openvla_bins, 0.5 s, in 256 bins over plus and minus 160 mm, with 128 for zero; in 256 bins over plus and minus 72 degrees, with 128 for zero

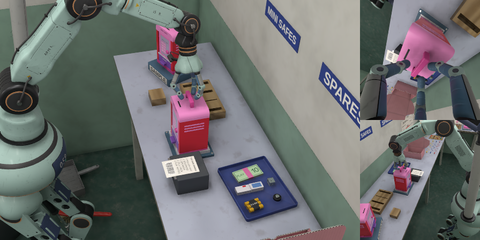R 37 -89 1655, 7 89 45, 97 -17 19, 39, tips 0 -32 146, 21 15 145, -21 15 145. Base. Camera 2057, 0 -76 -65

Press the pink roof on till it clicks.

99 88 98 128 128 128 89 128 128 128 130 128 129 127 128 129 128 128 128
